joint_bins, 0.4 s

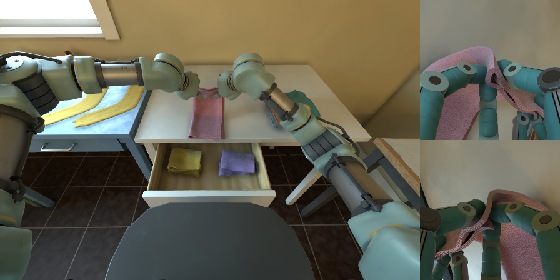R joints 65 17 -50 94 64 -100 -110, 682 -43 922, 70 24 -67, -65 -16 -74, 3, tips 0 -13 145, 6 5 144, -5 5 143. L joints 98 27 -102 95 69 -62 -94, 682 54 922, 70 -25 -67, 65 -17 74, 3, tips 0 13 146, 5 -5 143, -6 -6 144. Torso joints 262. Base. Head 0 49. Camera 105 0 1295, 66 0 -75, 0 -100 0

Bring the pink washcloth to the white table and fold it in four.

115 132 126 141 110 137 128 0 128 128 128 128 128 128 128 128 128 117 132 128 141 102 124 146 0 128 128 128 128 128 128 128 128 128 128 128 128 128 128 128
